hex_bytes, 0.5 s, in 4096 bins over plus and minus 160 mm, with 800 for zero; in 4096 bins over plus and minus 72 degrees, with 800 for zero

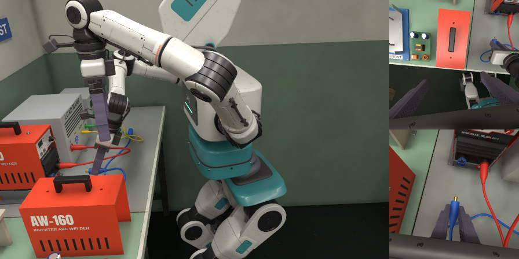R -359 607 909, -41 91 -2, -5 0 100, 20. L -235 339 709, 0 100 0, -25 0 97, 128. Base. Camera 1484, -2 46 89, 100 4 0

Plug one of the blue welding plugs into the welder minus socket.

BB9828A6F7E6804827FF0800800800800800800000800800800
